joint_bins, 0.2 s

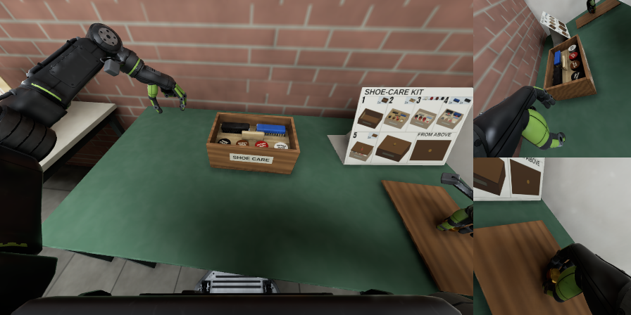R joints 117 119 -122 112 -141 76 -106, 259 -637 35, -1 -2 -100, 32 -95 2, 28, tips 15 26 124, 21 67 125, 4 70 125, -12 69 122, -28 71 109. L joints 94 37 -77 53 113 -83 -53, 603 232 222, 0 0 -100, -33 95 0, 60, tips 15 -9 124, 23 -84 125, 7 -84 125, -10 -40 66, -21 -39 60. Torso joints 362. Base. Head 0 49. Camera 99 -2 528, 66 0 -75, 0 -100 0

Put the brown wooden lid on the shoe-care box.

128 128 128 128 128 128 128 42 128 136 127 128 124 127 128 125 128 128 126 128 128 127 128 128 128 128 128 128 128 128 159 128 128 128 128 128 128 128 128 128 128 128 128 128 128 128 128 128 128 128 128 128
